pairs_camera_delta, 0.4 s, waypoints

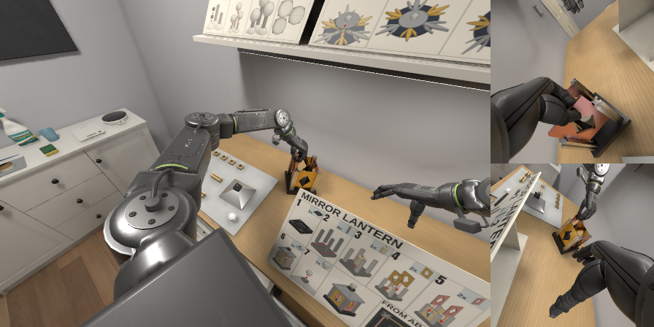R 412 130 459, 0 73 69, -45 -61 65, 81, tips 13 -10 103, 18 89 104, 3 90 105, -11 90 102, -24 88 86. L 221 -15 702, 6 72 69, -96 -16 24, 0, tips 13 -35 105, 18 -48 106, 4 -46 105, -11 -43 102, -23 -43 91. Base. Head 52 44. Camera 654, 0 -72 -69

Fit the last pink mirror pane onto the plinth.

R: position x=+0 y=+0 z=+0 thumb thumb_x=+0 thumb_y=+0 thumb_z=+0 | L: position x=+0 y=+33 z=+31 rotation rx=+0.2 ry=+0.0 rz=-0.1 thumb thumb_x=-2 thumb_y=-16 thumb_z=-7 index index_x=-1 index_y=+10 index_z=-4 middle middle_x=+0 middle_y=+3 middle_z=-2 ring ring_x=+1 ring_y=+3 ring_z=-2 little little_x=+0 little_y=+0 little_z=+0 | base forward=+0 left=+0 turn_left=+0.0
